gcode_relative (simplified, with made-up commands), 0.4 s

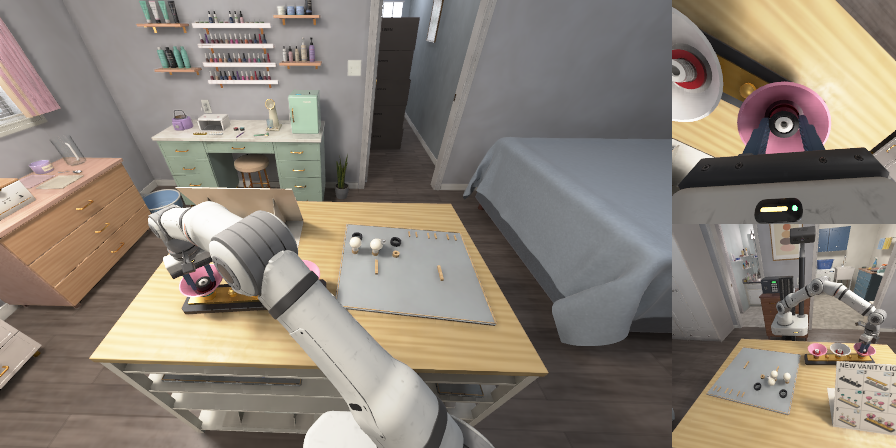R 463 562 917, 1 0 -100, -64 77 -1, 41. Base. Camera 10 153 1514, 78 2 -63, 3 -100 0

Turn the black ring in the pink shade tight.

G91 G1 X0.0 Y0.0 Z0.0 A-0.2 B-0.2 C-46.2 S37.4
